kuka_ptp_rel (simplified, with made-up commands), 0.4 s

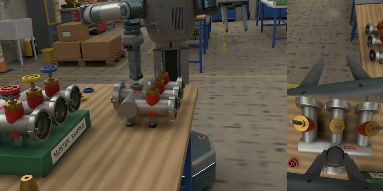R joints 91 23 -85 68 -91 95 -31, 740 -157 168, 0 0 -100, 97 -24 0, 55. L joints 122 58 -104 133 74 -79 -102, 584 278 312, 61 1 -79, 3 -100 0, 70. Torso joints 691. Base. Camera 1989 -26 513, -94 -8 -33, -6 100 -6

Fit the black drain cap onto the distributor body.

R: PTP_REL {A1 -1.23, A2 0.14, A3 -0.39, A4 0.31, A5 -0.73, A6 -1.21, A7 0.11}
R: GRIP(44.5)
